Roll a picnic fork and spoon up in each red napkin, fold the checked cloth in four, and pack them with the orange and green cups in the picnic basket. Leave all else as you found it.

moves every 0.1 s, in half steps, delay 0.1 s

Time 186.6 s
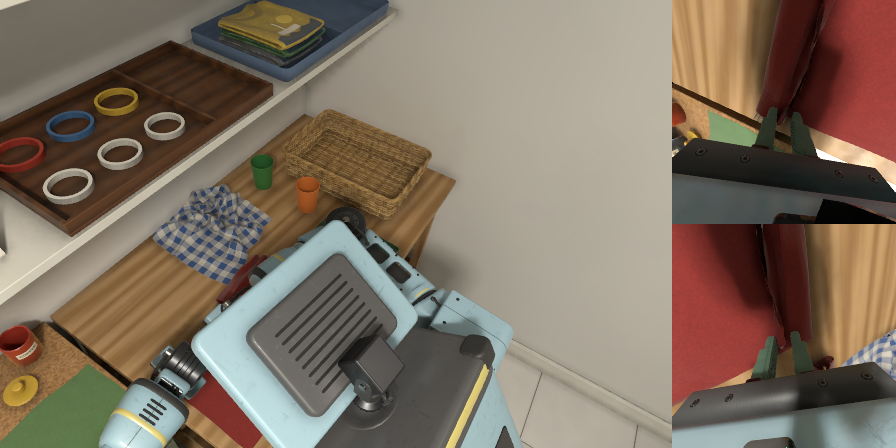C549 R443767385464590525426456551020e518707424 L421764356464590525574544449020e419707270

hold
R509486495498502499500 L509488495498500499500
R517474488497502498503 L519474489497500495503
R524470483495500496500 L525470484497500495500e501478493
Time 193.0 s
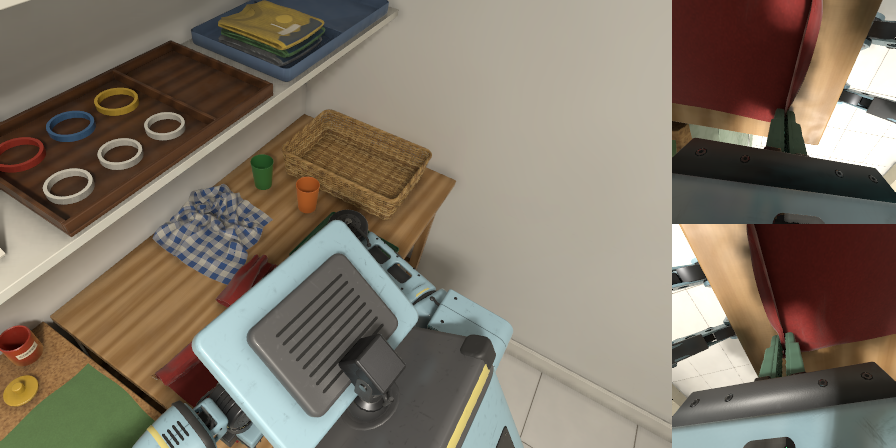C549 R485771357497600502417497556007e519711425 L465770327498600502582503443003e418709267

R498490503498500499500 L494490501
R498472503 L492474504498500499500
R496460505498502499500 L491462505
R493456505497502498500 L488458506498500499500
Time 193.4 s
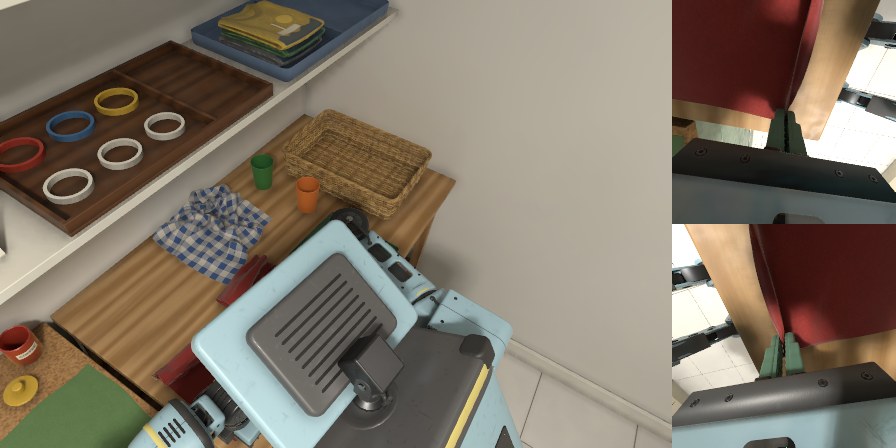C549 R484767357498600501417498556006e520710426 L464766328498600501582502443003e418708267

R489454507 L485456509
R487454510 L484454510
R482452514502500501500 L479452514
R476450517505500504500 L474450517502500504500
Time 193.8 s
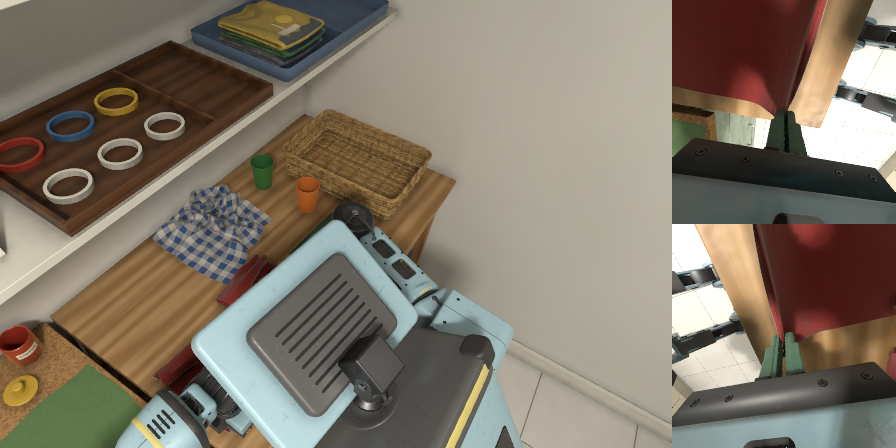C549 R482756359499600500418499557006e521705426 L461756330499600501582501443003e419703266

R471450521505500504500 L471452521503500505500e506466499
R466450524503500505500 L467450523503500505500e506466499
R462454526503500505500 L463452524503500505500
R458456528505500507500 L459456529505500507500
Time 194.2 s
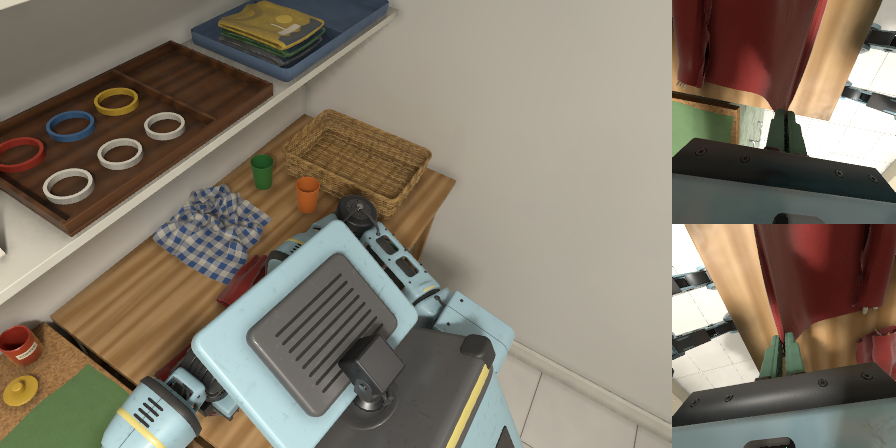C549 R475745364495600503418495557006e522699426 L454745335495600503582505443003e420696266

R455458531507500508500 L454458533507500508500
R450458535507500508500e499474492 L450460535505500509500
R449468536507500508500e497476490 L449466536505500509500
R446474537505500509500 L445472538505500509500
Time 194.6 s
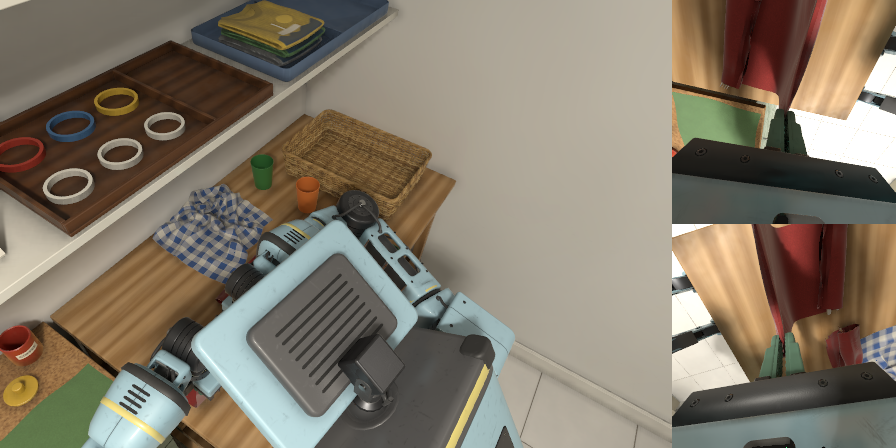C549 R464736371490599507418488556006e521693424 L444736342490599507582512444003e421693267

R442476538505500509500 L441476540507500511500
R440480542507500511500 L442482541507500511500e505492514
R438486543507500511500 L441484543507500511500e506488515
R440490542507500511500 L438488543509500512500
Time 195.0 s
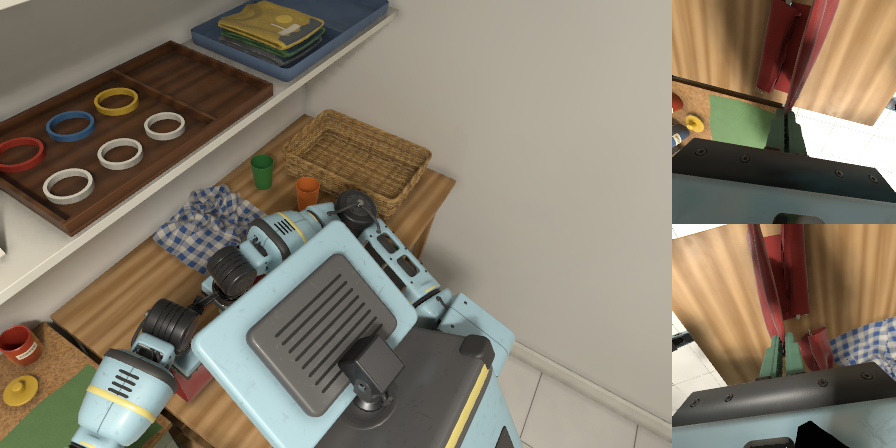C549 R453731379484598511419481556006e520691422 L432732349484598511581519444003e422691271

R441498540507500511500 L438496543509500512500
R441506540507500511500 L441506540508500509500
R441512540507500511500 L444512540507500508500
R442516538507500511500e486506489 L444516540505500509500
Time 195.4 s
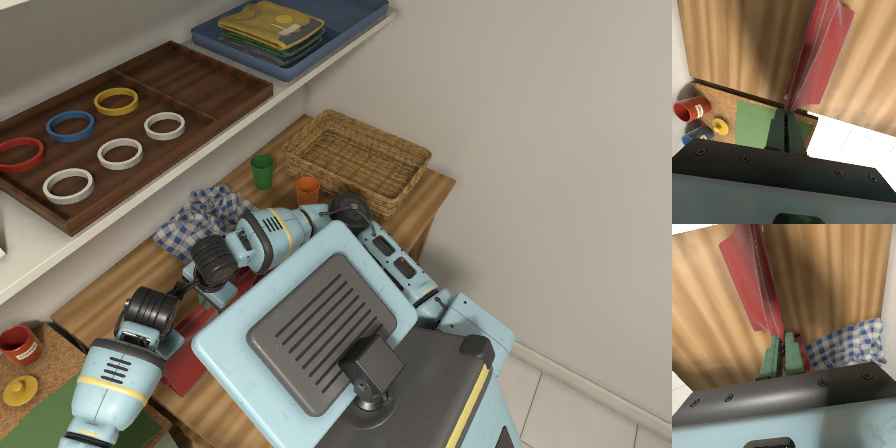C549 R438731389476596516421471554006e517692420 L417731359476596517579529446003e423691275

R446520537505500509500 L446520537507500511500
R450522535505500509500 L450522535507500511500
R454524530505500507500 L454524533507500508500e504510518
R458524528505500507500 L459524529505500507500
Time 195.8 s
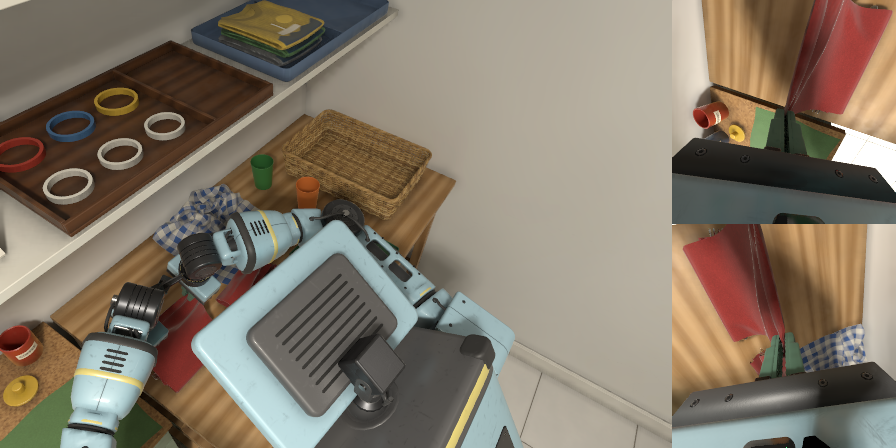C549 R427735397470593520423464553006e513695417 L406735367470593520577536447003e423695280

R462528526505500507500 L462526526505500507500
R466532524503500505500 L466530524503500505500
R468532521502500504500 L470532522502500504500
R472532519502500504500 L472532519503500505500
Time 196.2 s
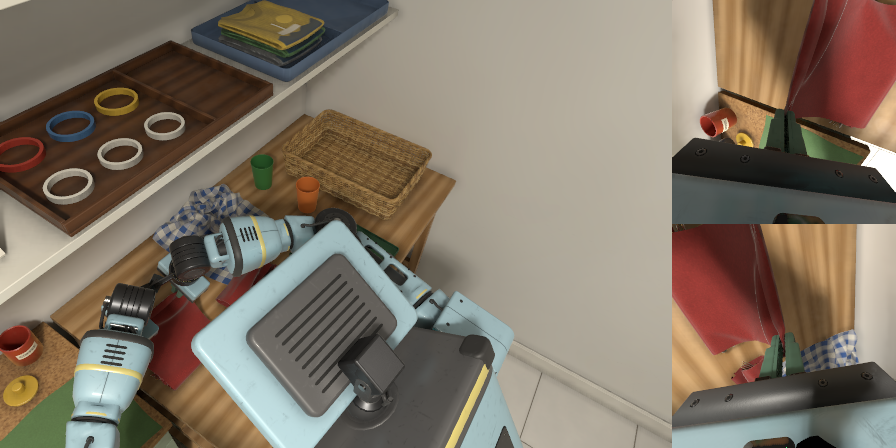C549 R418741403467591523425459552006e510699415 L397741373466591523575541448003e424698284

R476532517503500505500 L476532517
R479528514 L479528514503500502500
R489518507500500503500e497504498 L488516509
L496506502
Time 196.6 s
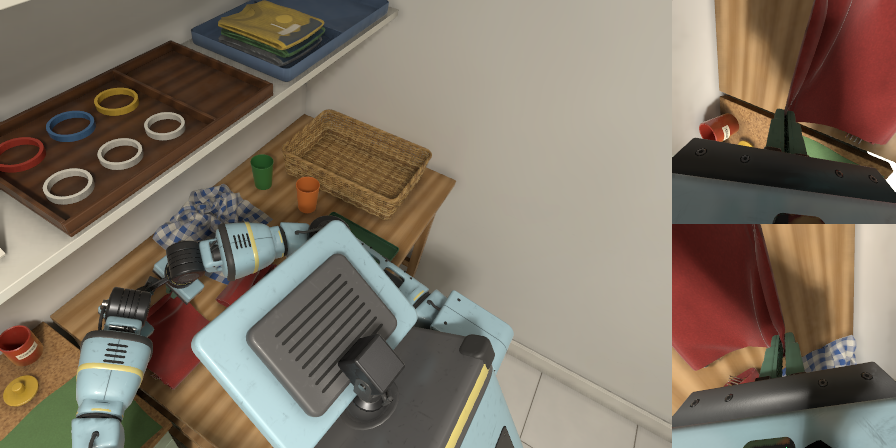C549 R413748406464590524426457551006e508703413 L392748377464590525574543449003e425702288

R500498500
hold
hold
hold
R495506503 L496506502500500503500
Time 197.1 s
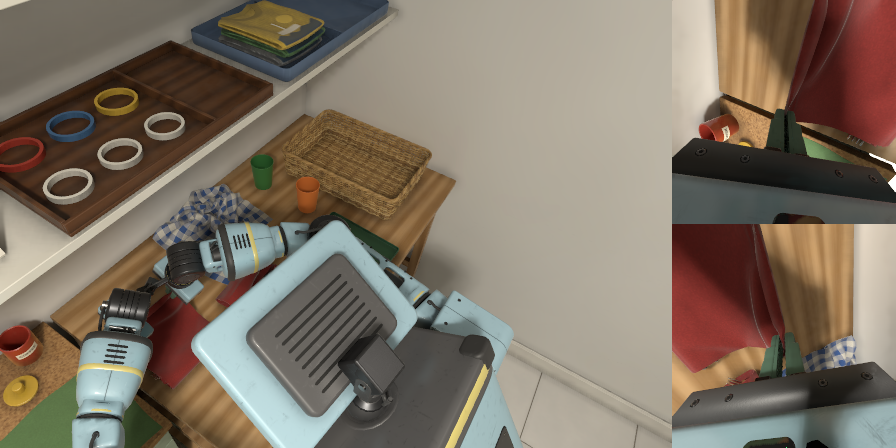C549 R413748406464590524426456551006e508703413 L392748377464590525574544449003e424703288

R489514507502500501500 L492512507
R487520510 L490518510502500501500
R486522512502500501500 L487520510503500502500
R484524510 L484524510
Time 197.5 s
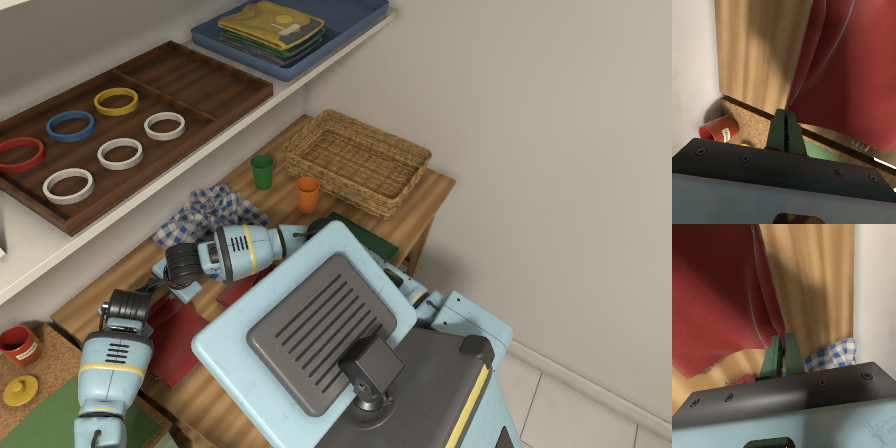C549 R411751408463590525426456551006e507705412 L391750378463589525574545449003e425704289

R481526511503500502500 L484526510500500503500
R480528512 L484528510502500504500
R483528512503500502500 L486528512
R484528510502500504500 L484528510502500504500
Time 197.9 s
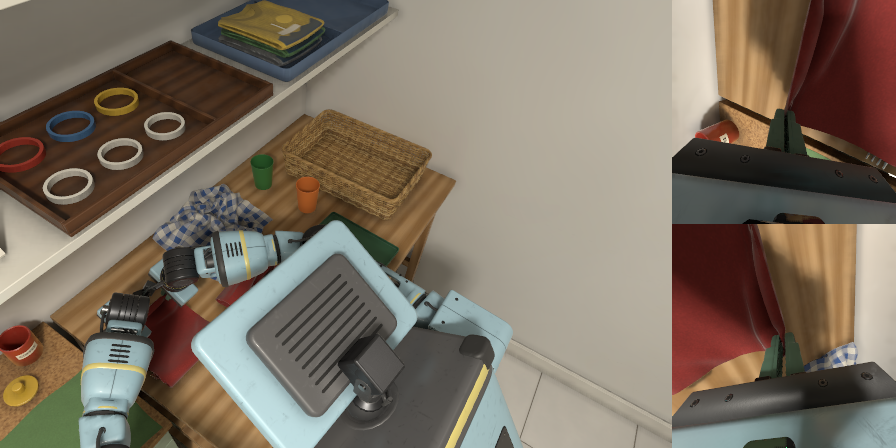C549 R407756410462589526427454550006e504708409 L387756380461588526573547450003e425708291

R484528510502500504500 L485526509e505506509
R487528510 L488526509503500502500e504506508
R488524509503500502500 L488524509503500502500e503514505
R489522507 L491524508
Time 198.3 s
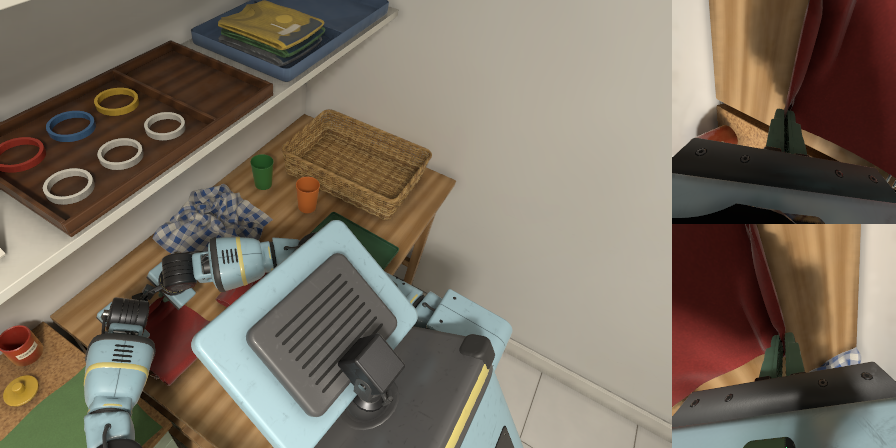C549 R404762413460588528428452550006e503712407 L384762382460587528572549451003e427710293

R492518507500500503500 L492518507500500503500
R495508503 L495508503
L497502500502500501500
L500500500
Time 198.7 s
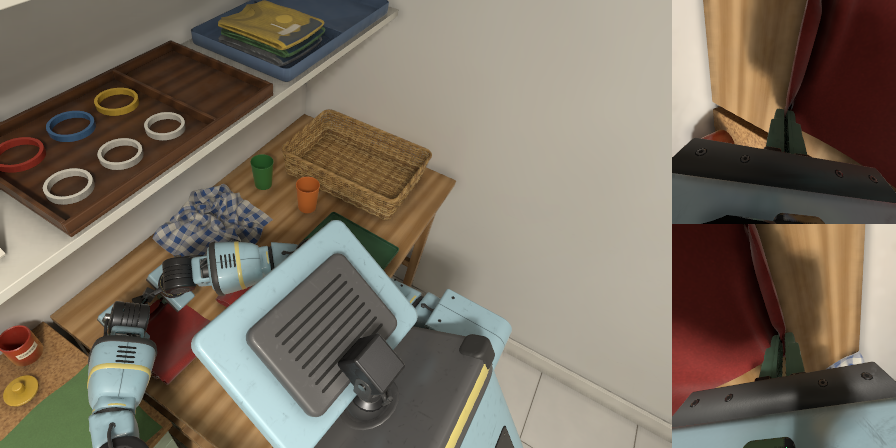C549 R402766414459587528429450549006e502714406 L382766384458587528571550451003e427713295

hold
R500502500500500500516 L500500500500500500519
R499502502 L499498502
R498500503 L496498502498500499500
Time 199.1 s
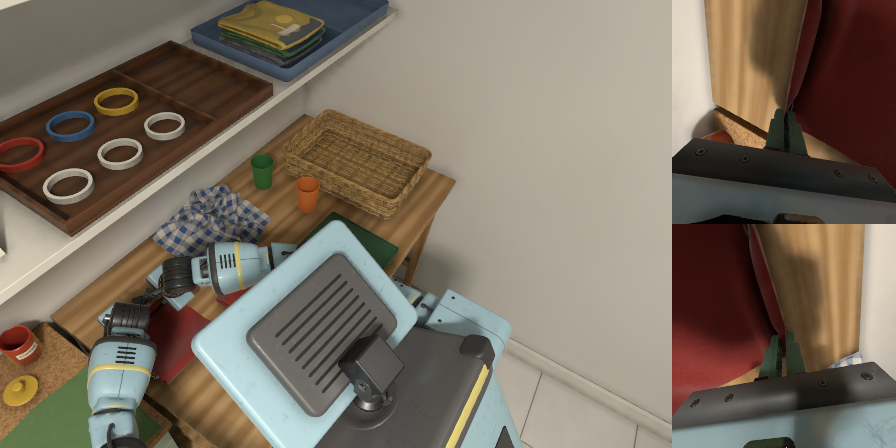C549 R402766414459587528429450549014e502715406 L382766384458586529571551451010e427713295

hold
hold
hold
hold
R502482497498500496500 L504484498500500497503
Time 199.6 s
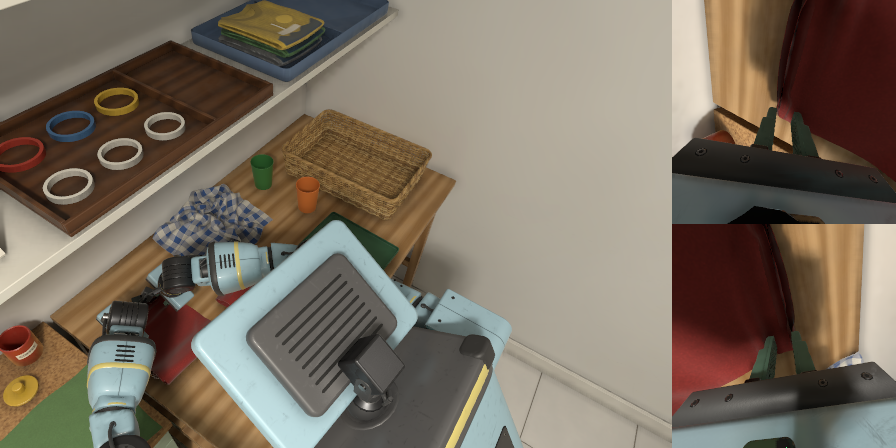C549 R402766414459587528429450549022e501715405 L382766384459587528571550451022e428713296

R507466495495500493507 L508468496497500495508
R513460490493500492500 L513462490495498493500
R518464486493500489513 L520464488495498491512
R527466478493500487500 L529466482491500485500
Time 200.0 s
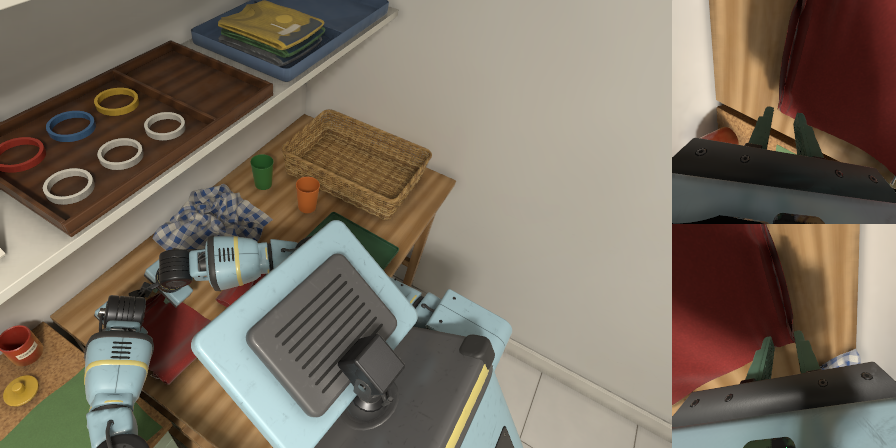C549 R404760413462589526427454551029e501712405 L384760383462589526573546450030e428710295

R539468467490500484513e505472509 L541472476488500483514
R551474461488500480500e510476513 L553476471486500482500
R556480458486500479509e513484515 L560482468486500479509
R556490458486500482500e511490519 L560490468486500479500
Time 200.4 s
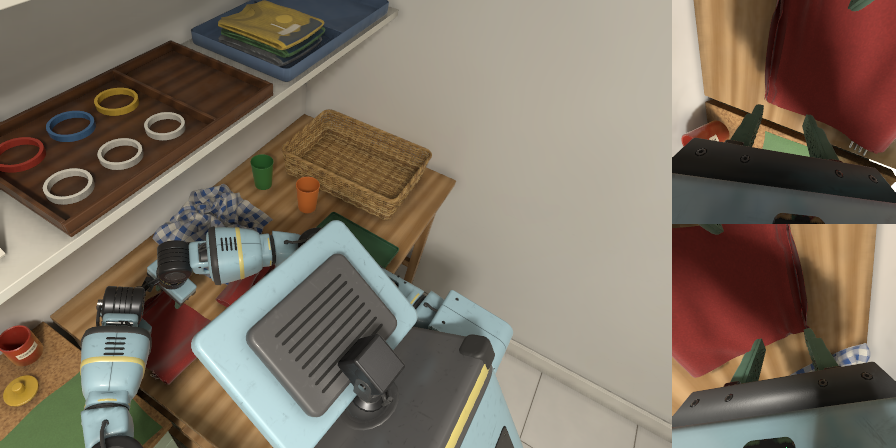C549 R412754406473595519422467553055e503706407 L393754378472594519578533447056e427706294

R553500458486500482507e512496517 L559500470486500482507e497490488
R551506461486500482500 L556506470488500483500
R549510460488500483505 L555510469488500483505
R546516464490500484500 L551516471488500483500
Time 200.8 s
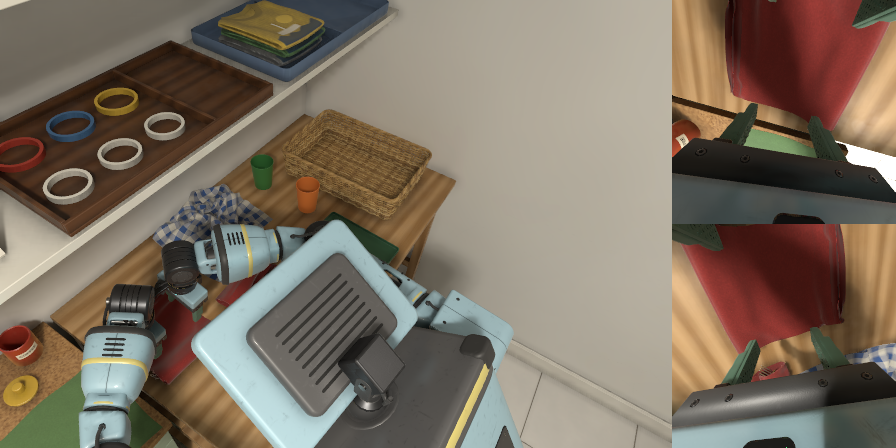C549 R424753397487599509419484556071e506705411 L406753371486599510581517444071e426704291

R541516466491500485504 L547516476491500485504
R538518471491500485500 L543520478491500488500
R531518476491500488500 L536520480491500488500
R518512486 L520512490
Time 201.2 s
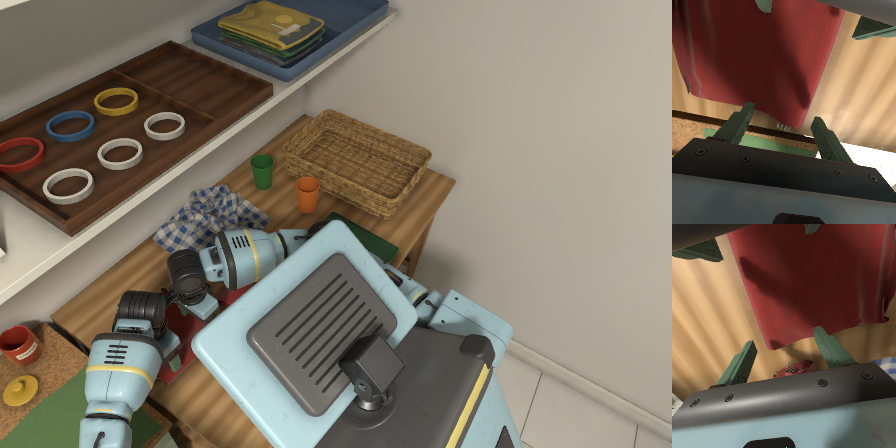C549 R433756390498600502418497557080e507708413 L416757365497600502583504444080e424707288

L507504498
hold
R498500499
hold
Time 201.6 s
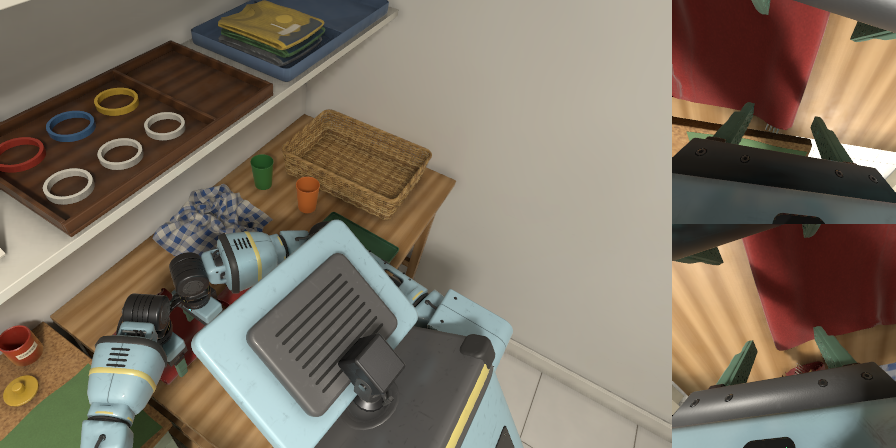C549 R435758388500600500418500557080e508709414 L419758364500600500583500444080e424708288

R500500500
R500504500500500500496 L500504500500500500497
R501514498 L498512499
R503524500500500500494e502504501 L497522500e497504500
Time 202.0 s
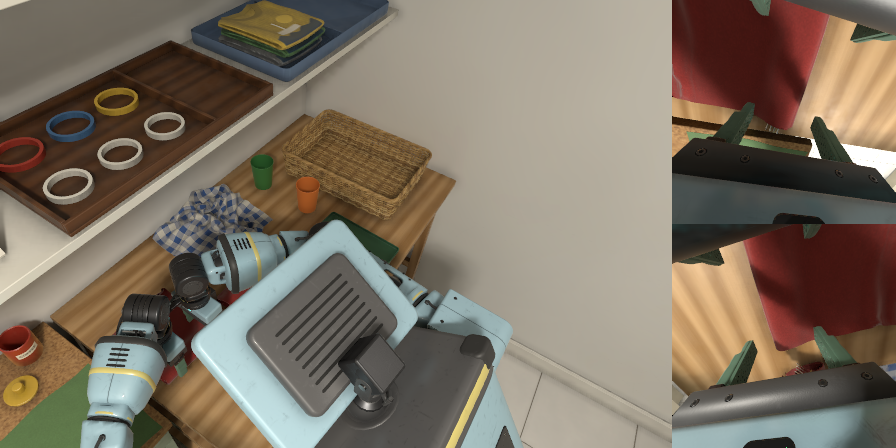C549 R435758388500600500418500557080e508709414 L419758364500600500583500444080e424708288

R503528500 L497528500
R503526500500500500495 L497528500500500500496
R501530498 L497528500
R501528498500500500496 L497528500
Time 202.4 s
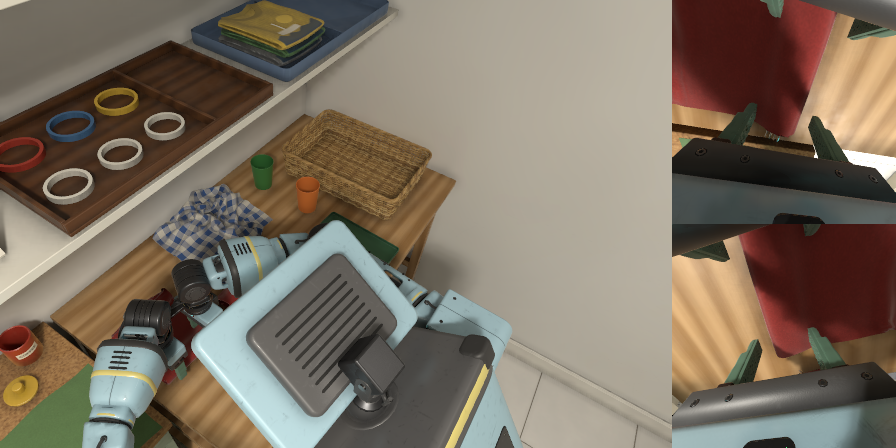C549 R436764388501600500418501557065e508711414 L418764364500600500583500444073e424710288

R503524500 L498524499
R503516500 L498516499
hold
R500502500 L500502500
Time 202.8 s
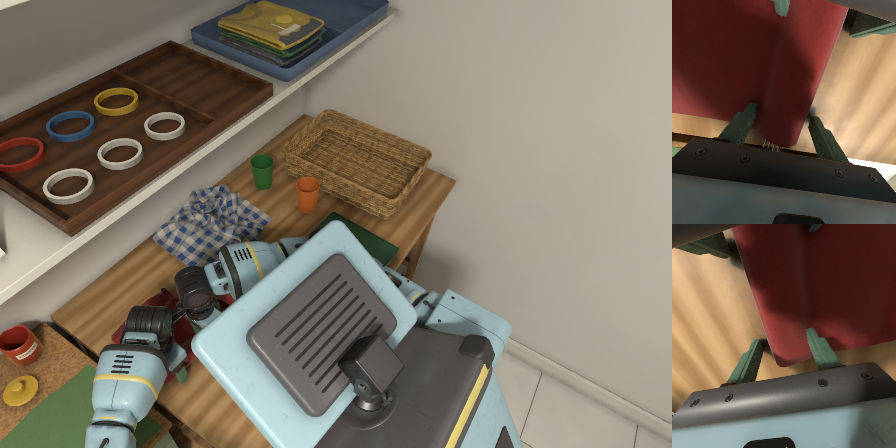C549 R436769387501600500418501557061e508714414 L418769364500600500583500444073e424713288

hold
hold
R500500500500500500497 L500500500500500500497
hold
R500500500502500501497 L500500500500500500497
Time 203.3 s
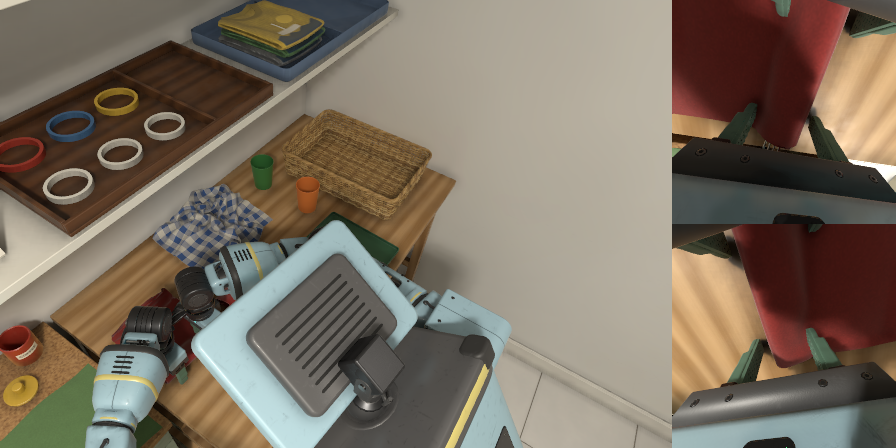C549 R436769387500600500418500557058e508714414 L418769364500600500583500444070e424713288

hold
hold
R500500500500500500497 L500500500500500500497
hold
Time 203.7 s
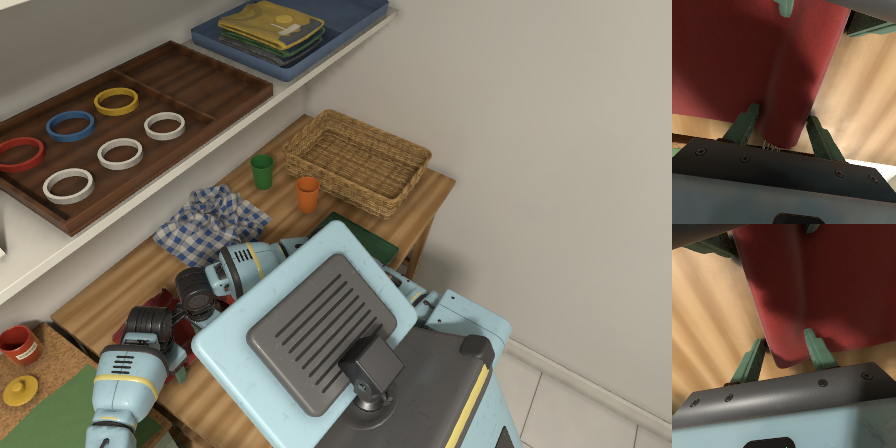C549 R436769387500600501418500557055e508714415 L418769364500600500583500444067e424713288

R500500500500500500497 L500500500500500500497
hold
R500500500500500500497 L500500500500500500497
hold
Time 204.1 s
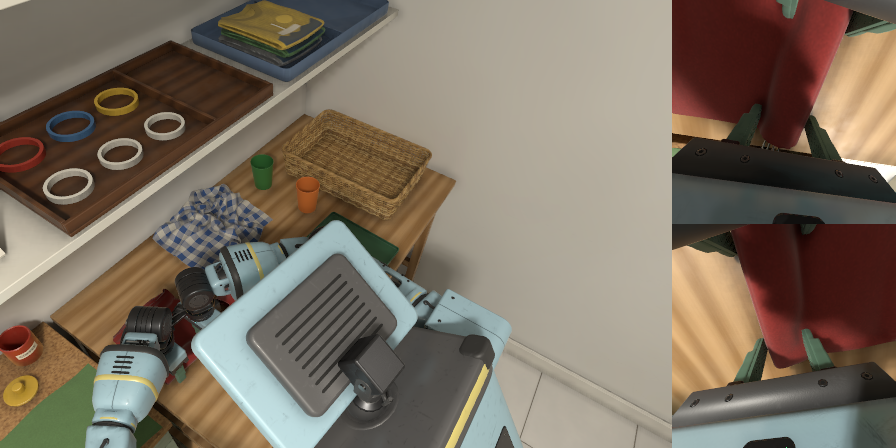C549 R436769387500600501418500557049e508714415 L418769364500600500583500444061e424713288

R500500500500500500497 L500500500498500499497
hold
R500500500500500500497 L500500500500500500497
hold
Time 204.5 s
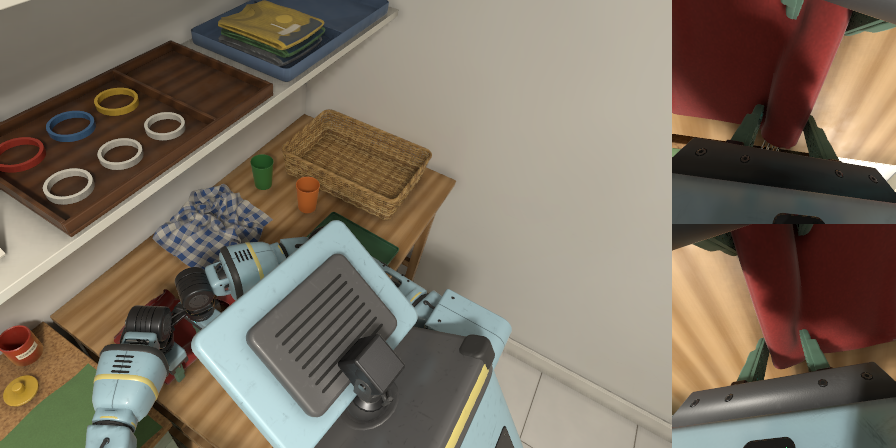C549 R436769387500600501418499557044e508714415 L418769364501600499583499444055e424713288

R500500500500498500497 L500500500500500500497
hold
R500500500500500500497 L500500500500500500497
hold
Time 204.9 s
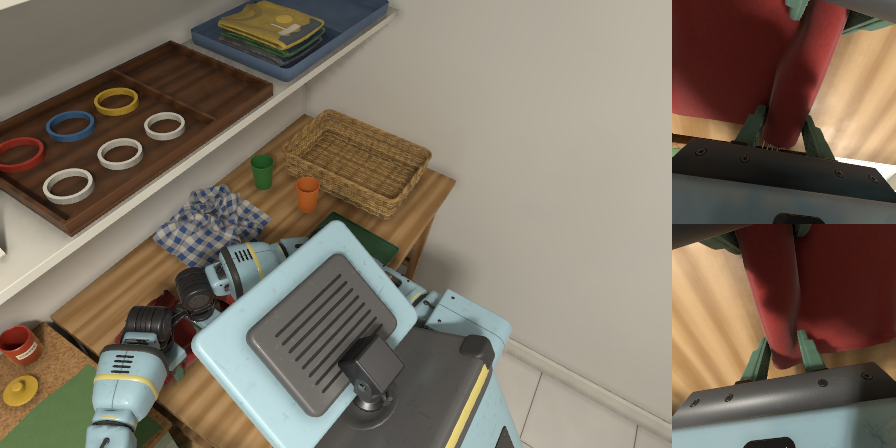C549 R436769387500600501417499556038e508714415 L418769364500600500583499444049e424713288

R500500500500500500497 L500500500500500500497
hold
R500500500500500500497 L500500500500500500497
hold
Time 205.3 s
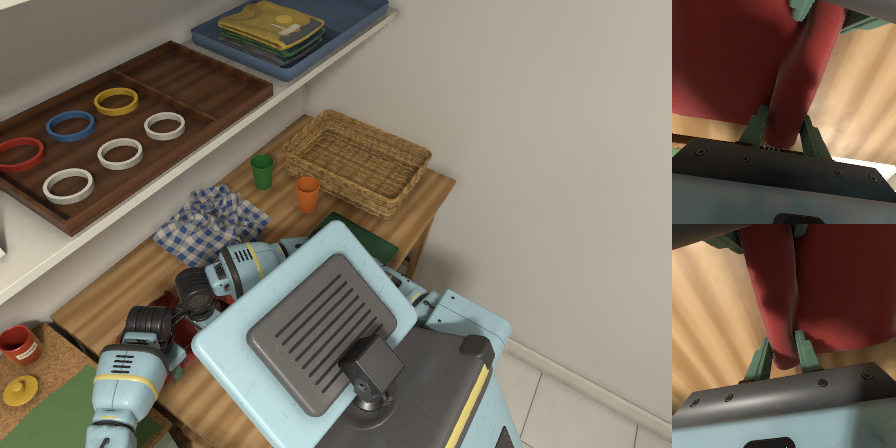C549 R436769387500600501417499556032e508714415 L418769364500600500583500444044e424713288

R500502500500500500497
hold
hold
R500500500500500500497 L500500500500500500497
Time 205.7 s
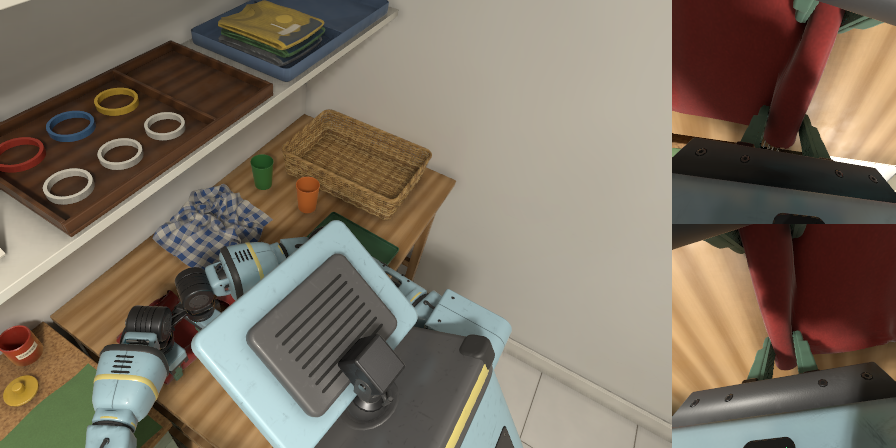C549 R436769387500600501417499556026e508714415 L418769364500600500583500444041e424713288

hold
R500500500500500500497
hold
R500500500500500500497 L500502500500500500497
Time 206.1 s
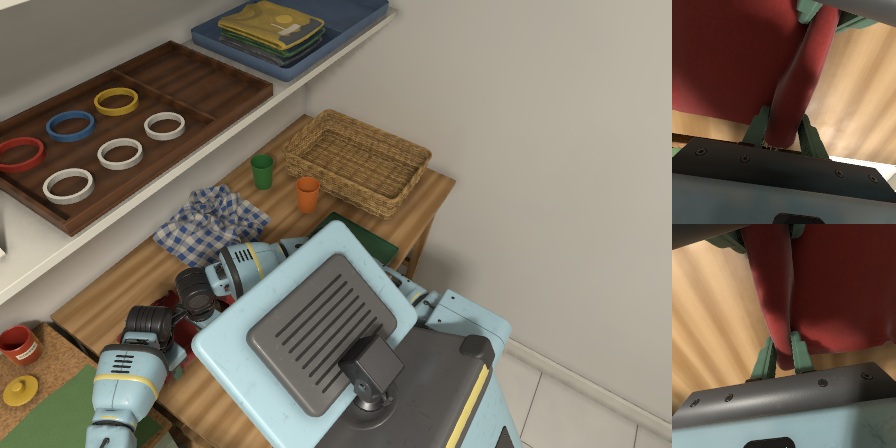C549 R436769387500600501417499556021e508714415 L418769364500600500583500444039e424713288

hold
hold
hold
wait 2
R500500500500500500497 L500500500500500500497
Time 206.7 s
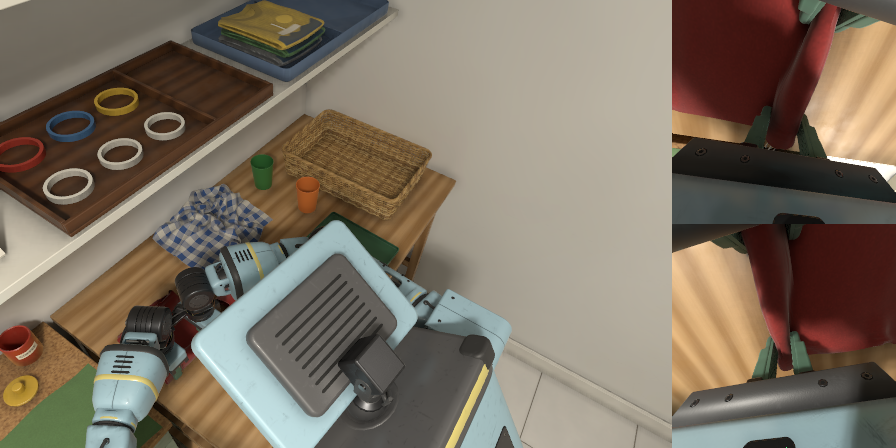C549 R436769387499600501417499556019e508714415 L418769364500600500583500444036e424713288

hold
R500502500498500499497 L500500500500500500497
hold
L500500500500500500497
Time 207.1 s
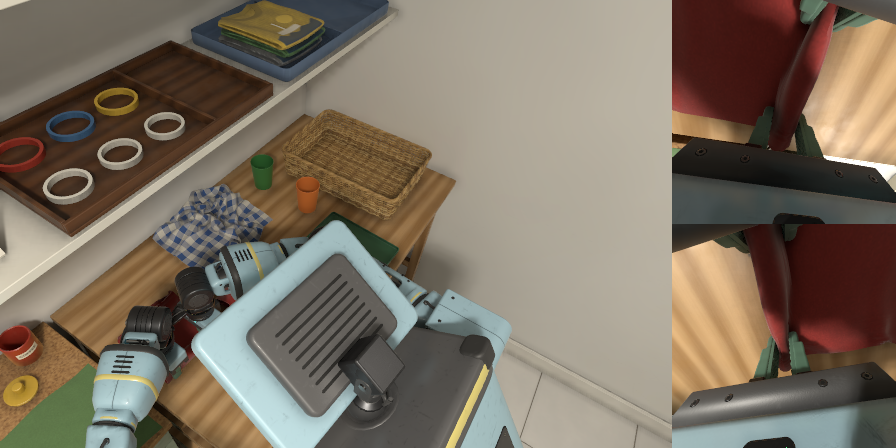C549 R436769387500600500418500557015e508714415 L418769364500600500583500444030e424713288

hold
R500502500500500500497 L500502500500500500497
R502502501500500500508
hold
